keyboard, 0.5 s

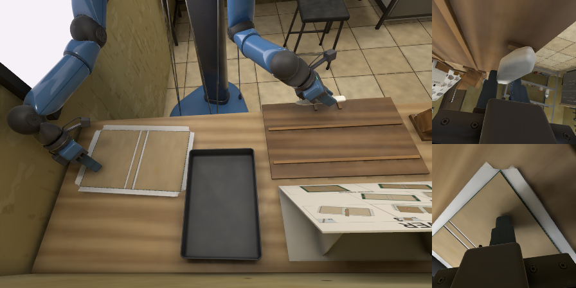R -448 604 263, 28 94 -19, -78 34 53, 0. L 319 559 456, 76 65 -2, -5 9 99, 23. Base. Camera 620, -8 88 48, 100 9 0

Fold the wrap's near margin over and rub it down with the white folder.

L> a86 r20 s3 k19 e1 j5 x23
